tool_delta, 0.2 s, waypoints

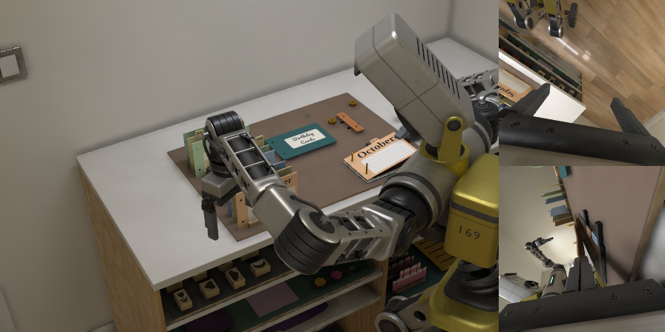R 360 1125 1653, -66 17 -74, 16 98 9, 1. L -82 927 1103, 0 100 0, -60 0 -80, 110. Base. Camera 1172, -3 59 81, 100 5 0

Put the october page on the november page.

R500499500500500500516 L500499500 B500500500
